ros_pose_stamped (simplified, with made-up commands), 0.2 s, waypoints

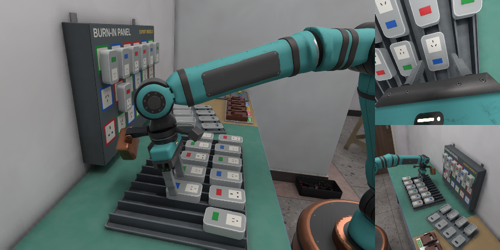R 816 -52 71, -23 11 -97, 43 90 0, 68. Camera 927 427 437, -24 -89 -39, -97 25 4
pose: {position: {x: 0.8162, y: -0.0521, z: 0.0714}, orientation: {x: -0.218, y: -0.967, z: -0.028, w: 0.126}}
gripper: {position: 0.0677}

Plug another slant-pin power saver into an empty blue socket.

pose: {position: {x: 0.8164, y: -0.0531, z: 0.0523}, orientation: {x: -0.218, y: -0.967, z: -0.028, w: 0.126}}
